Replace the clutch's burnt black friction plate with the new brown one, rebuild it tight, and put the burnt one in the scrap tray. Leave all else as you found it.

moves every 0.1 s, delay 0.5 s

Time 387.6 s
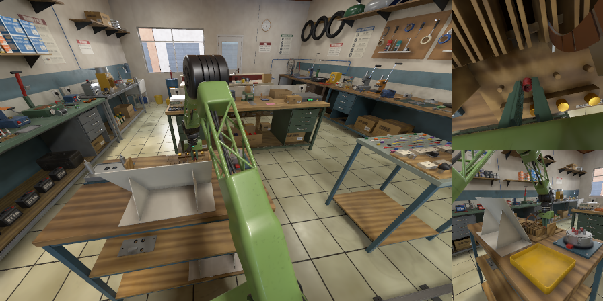C531 R448650461500600501401500484020e485511382 E478532

R505467500500515500500
R509466500499519500500
R513468500499520500500
R519472500500520500500
R524475499500521500500
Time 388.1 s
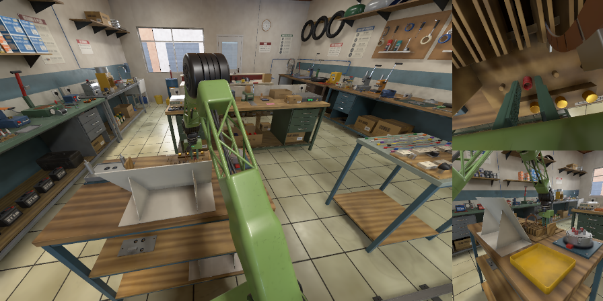C531 R448646461500600501401500487027e487508379 E478532

R529479499500521500500
R533484500500522500500
R539488499500524500500
R544492499500526500500
R550496499500528500500
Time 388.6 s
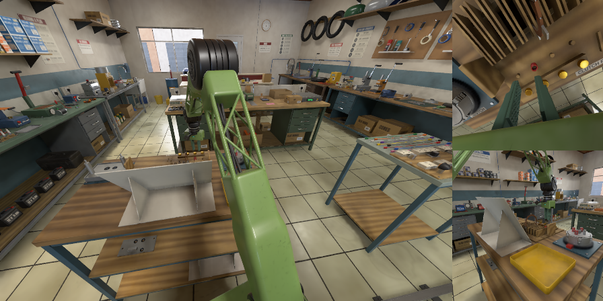C531 R455629461500600501403500523027e495500372 E478532

R554499499500530500500
R555503500499531500500
R554505499499531499500
R548510500500528499500
R538513499500524500500
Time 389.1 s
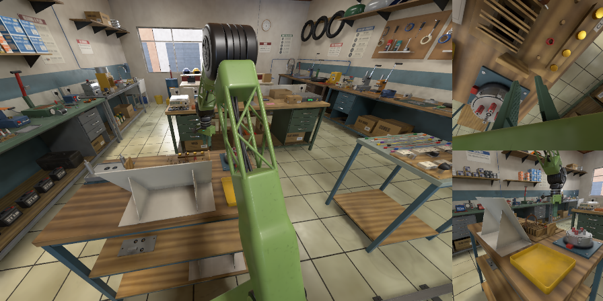C531 R476622460499600501423499564027e507494368 E478532

R526515499500518500500
R514515500500512499500
R505510500500506499500
hold
hold
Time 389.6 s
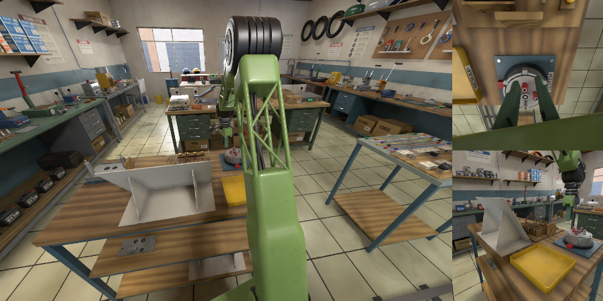C531 R504625460500600501468499595027e521493368 E478532

R500500500500500500500
hold
R500504500
R500510500
R500514500
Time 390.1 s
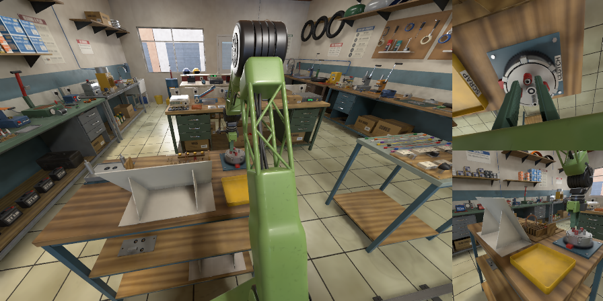C531 R509630460500600501483499599027e522494370 E478532

R500512500
R500507500
R500503500
hold
hold
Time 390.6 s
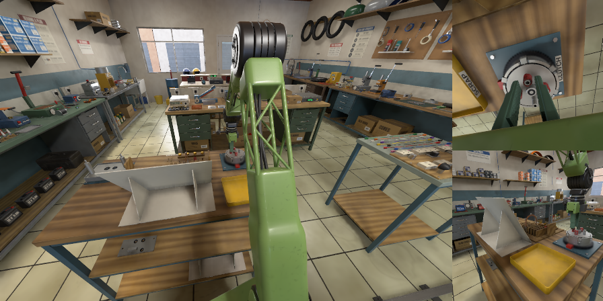C532 R509633460500600500483500599027e522495372 E478532

R500500500500500500483
hold
hold
hold
R500495500
R500484500
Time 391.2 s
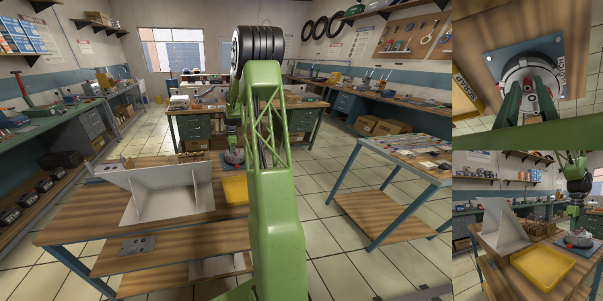C531 R509635460500600500483500599027e522496373 E478532

R497477500500498500500
R491477500500494500500
R479483500500488500500
R463487499500480500500
R451492499500474500500
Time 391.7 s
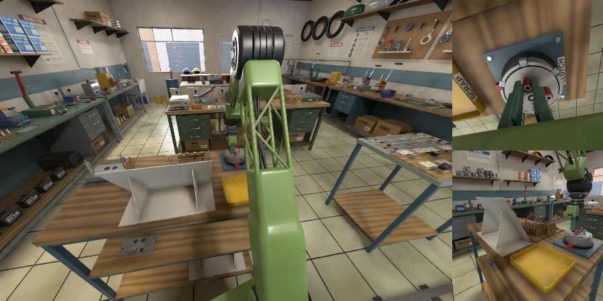C532 R509634460500600500483500599017e522495372 E478532

R446495500500472500500
R445497500500471500500
R444499499500471500500
R445500499500471501500
R445502499500471501500
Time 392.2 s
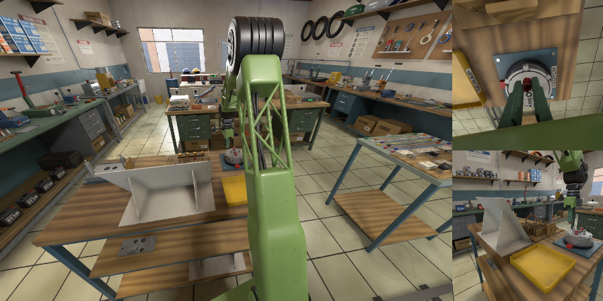C532 R497624459500600501461500592017e515493367 E478532

R447505500500472500500
R450509500500474500500
R456512500500476501500
R462515499500479501500
R469519499500481500500
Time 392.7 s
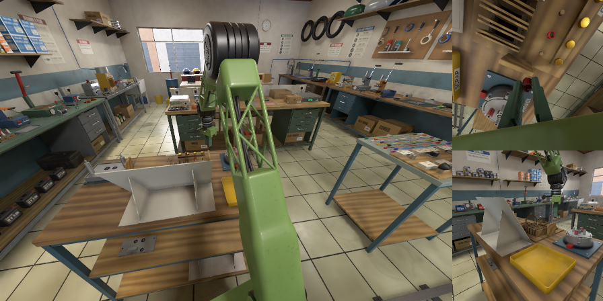C531 R467623459500600500419500558017e499497368 E478532

R474523500500481500500
R480526501500482501500
R487527500500483501500
R493526500500487500500
R497520500500491500500
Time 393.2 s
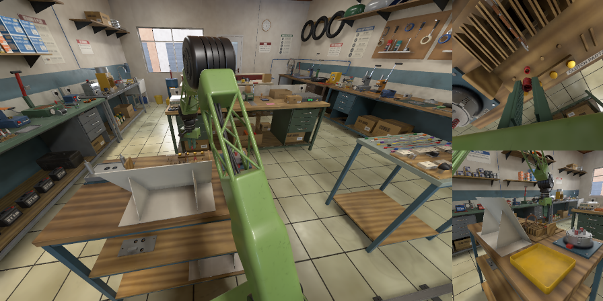C531 R443629459500600500401500516017e486504372 E478532

R499512499500495500500
R500505500
hold
hold
R500505500
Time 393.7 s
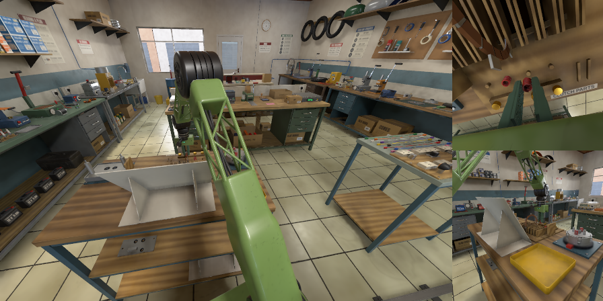C532 R435643459500600500401500486017e479511378 E478532

R500509499
R500511500
R500509500
R500508500
R500507500
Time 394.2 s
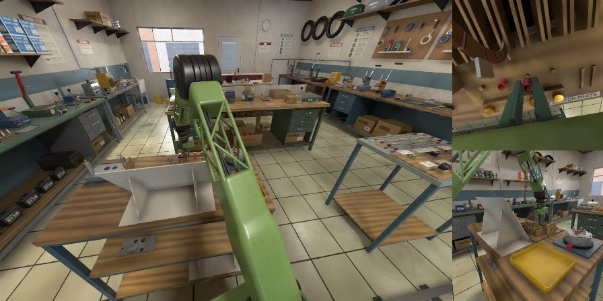C531 R435646459500600500401500484017e479511379 E478532

hold
hold
hold
R500501500500500500510
hold
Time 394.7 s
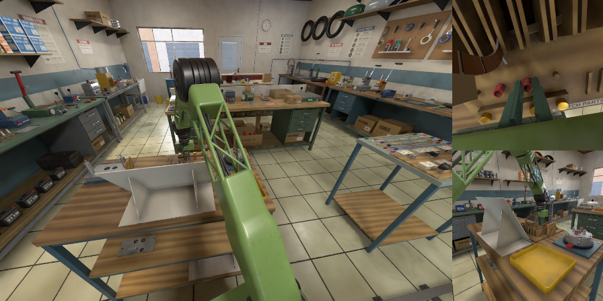C531 R435650458500600500401500484017e478514380 E478532

hold
hold
R500494500500501500500
R500484500500504500500
R502474500500512500500
R505468501500524500500
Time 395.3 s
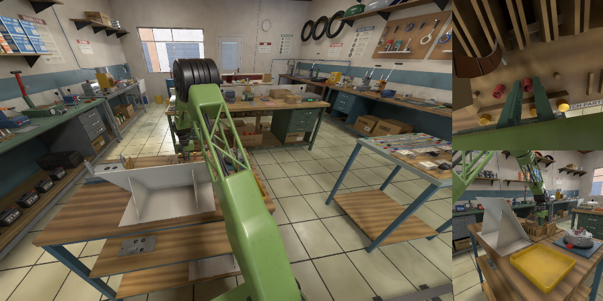C532 R435651458500600500401500484027e478514381 E478532

R510467501500532500500
R515468501500533500500
R521472503500533500500
R526476503500534500500
R530480504500535500500
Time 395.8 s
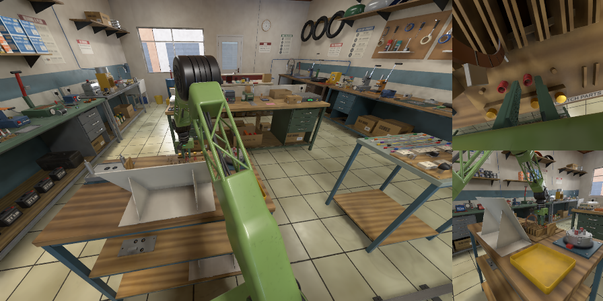C531 R436643459500600500400500497027e481509377 E478532

R535483504500536500500
R538488504500537500500
R539491504500538500500
R539494504500538500500
R540496505499538500500
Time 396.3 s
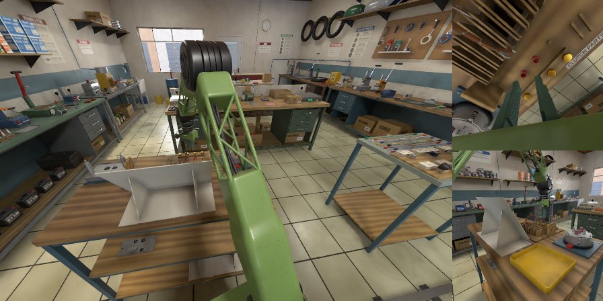C532 R446627460500600500418499557027e490501371 E478532

R540497505499538500500
R540499505500537500500
R540500504500537499500
R540501505500538499500
R539503505500538500500
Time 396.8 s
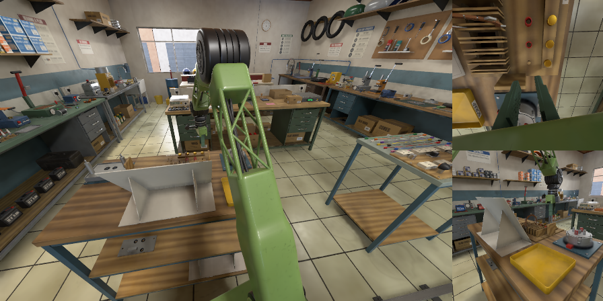C531 R467622462499600501475499597027e502497370 E478532

R540503504500537500500
R540504504500537500500
R540505505500538500500
R537508505500537500500
R533512504500534500500
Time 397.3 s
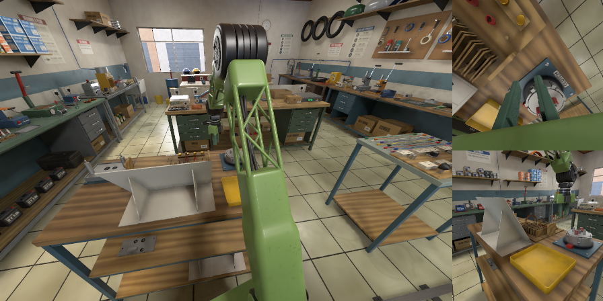C532 R489622465500600501545500590027e513495371 E478532

R525514503500527500500
R514514501499518499500
R505510500499510499500
R501504500
hold
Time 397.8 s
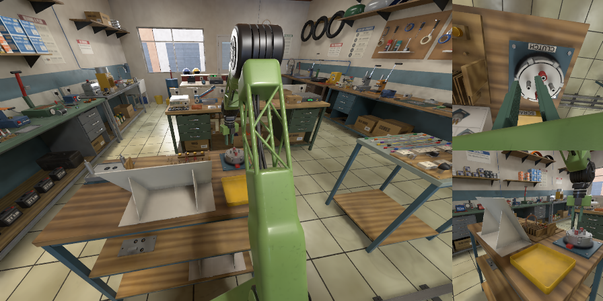C532 R510625467500600501592500540027e523496373 E478532

hold
hold
R499507500
R499513500
R499514501
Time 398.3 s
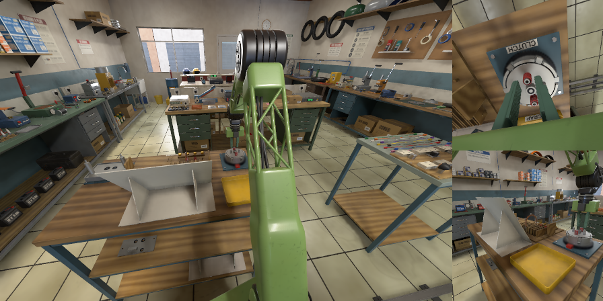C531 R515630468500600500599500517027e525498376 E478532

R500509500
R500506500
hold
hold
hold
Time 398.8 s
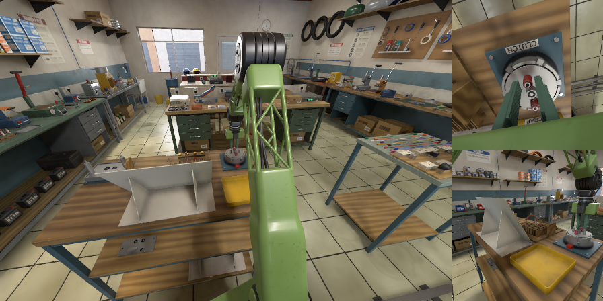C532 R515634468500600500599500517027e524499378 E478532

R500500500500500500483
hold
hold
hold
hold
hold
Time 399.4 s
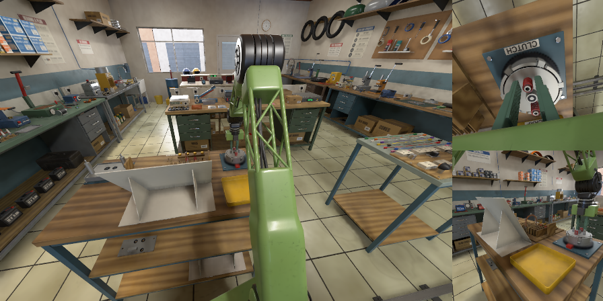C531 R515636468500600500599500517026e524500379 E478532

R500494500
R500483500
R499472499
R495466499500500500504
R488467499
R480474498
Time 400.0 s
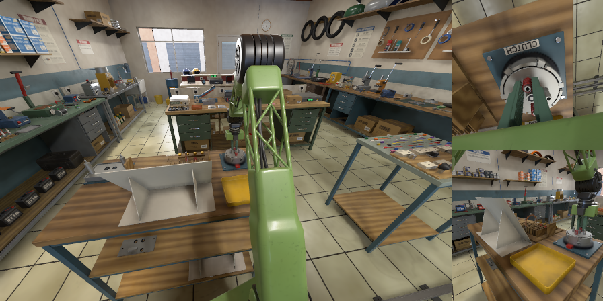C532 R515635468500600500599500517017e524499378 E478532

R470483498
R460490496
R453495496
R448498496
R446500495
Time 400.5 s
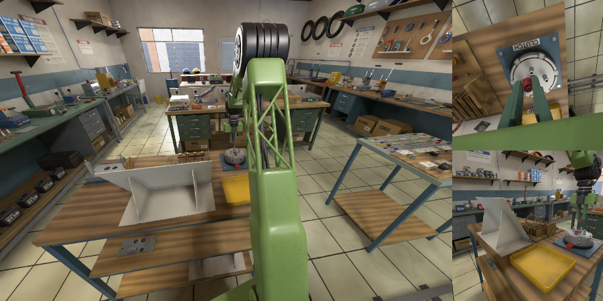C531 R510619468500600500599500517017e523494371 E478532

R445501495
R449501496
R456501496
R467508496
R478519498
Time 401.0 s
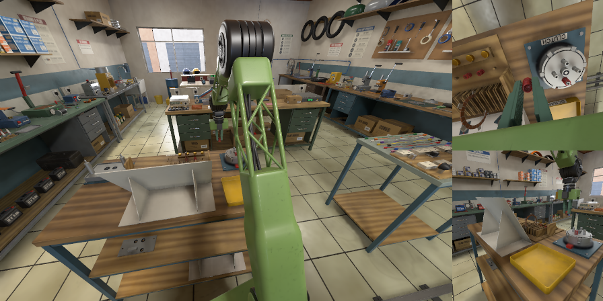C531 R484616465501600500599499517017e510494369 E478532

R486533500
R492543500
R495547500
R497541500
R499531499
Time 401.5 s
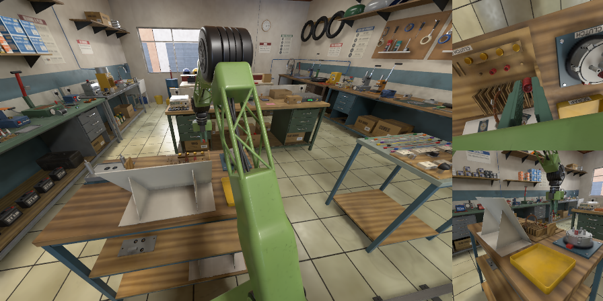C531 R463620463501600500599499517017e499498370 E478532

R500521500
R500512500
R500505500
hold
hold
